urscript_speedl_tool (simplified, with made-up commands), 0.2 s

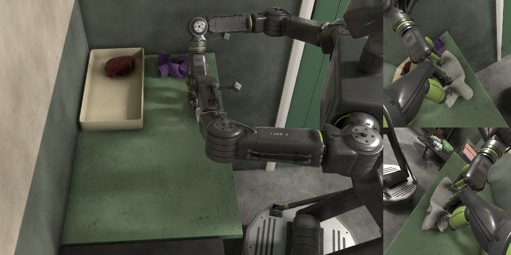R 38 1050 1160, 0 100 -1, 3 -1 -100, 7, tips 16 32 123, 21 55 126, 3 53 127, -13 48 122, -28 49 109. L 45 1049 1058, -1 100 1, 11 1 -99, 7, tips 15 -31 123, 25 -52 126, 4 -54 126, -14 -49 122, -28 -49 109. Base. Camera 1959, 0 74 68, 100 0 0

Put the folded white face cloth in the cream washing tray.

right: speedl(in_tool([-0.001, 0.003, -0.050, 0.01, -0.02, 0.00]), a=5)
right: rq_move(255)
right: set_thumb([0.002, 0.007, -0.002])
right: set_index([-0.003, -0.007, 0.000])
right: set_middle([0.002, -0.009, -0.001])
right: set_ring([0.000, 0.000, 0.000])
right: set_little([0.000, 0.000, 0.000])
left: speedl(in_tool([0.000, 0.005, -0.046, -0.01, 0.02, 0.00]), a=5)
left: rq_move(254)
left: set_thumb([0.002, -0.013, -0.003])
left: set_index([-0.002, 0.005, -0.001])
left: set_middle([-0.002, 0.012, -0.002])
left: set_ring([0.000, 0.000, 0.000])
left: set_little([0.000, 0.000, 0.000])
set_base([0.000, 0.000, 0.00])
